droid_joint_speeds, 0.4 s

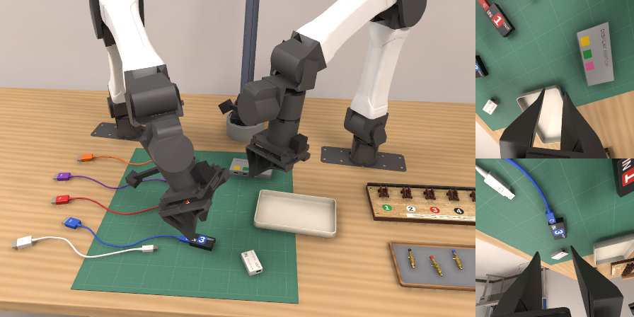R joints 35 26 88 43 69 -41, 409 -19 58, 10 50 -86, -98 18 -1, 48. L joints 44 -4 120 56 90 103, 240 68 71, 10 -9 -99, -85 50 -13, 30. Camera 921 162 610, -79 -16 -60, -19 98 0

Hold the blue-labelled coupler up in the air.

[0.06, 0.08, 0.09, -0.16, -0.01, -0.07, 0.36, 0.00, 0.00, 0.00, 0.00, 0.00, 0.01, 0.60]
